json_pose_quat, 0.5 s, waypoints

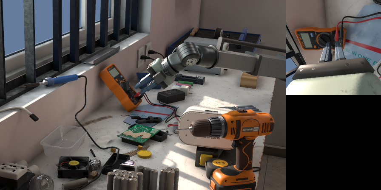R 764 611 88, 74 0 -67, -66 -16 -73, 17. Camera 292 2182 605, 27 -91 -31, -95 -30 5
{"arm": {"position": [0.764, 0.611, 0.088], "rotation": [0.263, -0.696, 0.592, -0.310], "gripper": 0.017}}

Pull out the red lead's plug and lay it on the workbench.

{"arm": {"position": [0.759, 0.610, 0.076], "rotation": [0.285, -0.649, 0.646, -0.284]}}
